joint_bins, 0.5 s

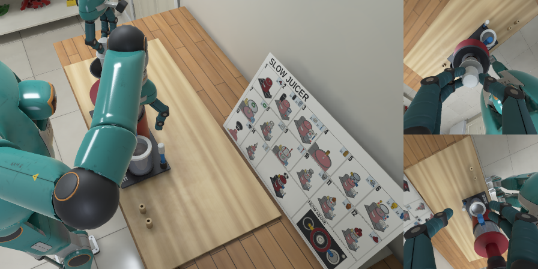R joints 105 83 -69 119 -63 97 83, 350 -240 325, -2 1 -100, -94 35 3, 65, tips 0 -42 145, 12 41 147, -12 41 147. L joints 128 42 -76 95 -56 95 -52, 354 -5 402, 2 1 -100, -70 -71 -2, 21, tips 0 21 145, 12 -17 146, -12 -17 146. Torso joints 484. Base. Camera 217 -823 1007, 28 56 -78, 89 -45 0

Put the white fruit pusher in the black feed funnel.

128 128 128 128 128 128 128 134 128 128 128 128 128 128 128 128 128 122 128 126 137 123 121 132 12 128 128 128 128 128 128 128 128 128 128 128 128 128
